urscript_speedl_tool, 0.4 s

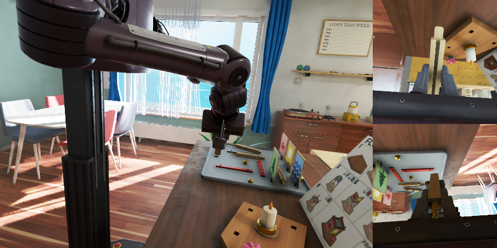R 118 198 620, 10 70 70, -99 0 14, 20. L 124 231 660, -10 70 -70, 99 -1 -15, 19. Base. Camera 422, 2 25 97, 100 -7 0

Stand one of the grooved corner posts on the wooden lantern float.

speedl(in_tool([0.000, 0.000, 0.000, 0.00, 0.00, 0.00]), a=5) # right
rq_move(233) # right
speedl(in_tool([0.000, 0.000, 0.001, 0.00, 0.00, 0.00]), a=5) # left
rq_move(171) # left
set_base([0.000, 0.000, 0.000])
